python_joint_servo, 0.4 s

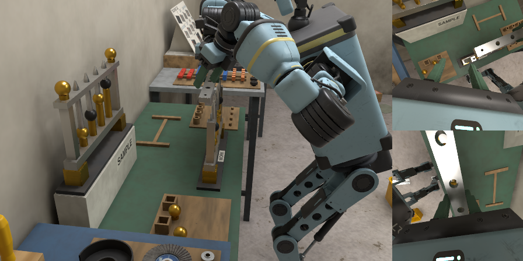R joints 141 5 -91 96 114 -90 0, 397 52 308, 1 -1 -100, 100 1 1, 36. L joints 152 85 -84 126 -67 91 -166, 380 339 396, 41 -29 -86, -57 -82 0, 56. Torso joints 407. Base. Camera 264 1311 718, 13 -89 -44, -99 -15 0
right.servo_j([2.464, 0.091, -1.587, 1.668, 1.987, -1.567, -0.009])
right.gripper.move(0.036)
left.servo_j([2.657, 1.480, -1.463, 2.207, -1.171, 1.586, -2.905])
left.gripper.move(0.056)
torso.move(0.407)
base.move(0.000, 0.000, 0.000)

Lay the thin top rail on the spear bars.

right.servo_j([2.458, 0.059, -1.580, 1.715, 1.977, -1.540, 0.066])
right.gripper.move(0.026)
left.servo_j([2.657, 1.481, -1.463, 2.208, -1.172, 1.586, -2.905])
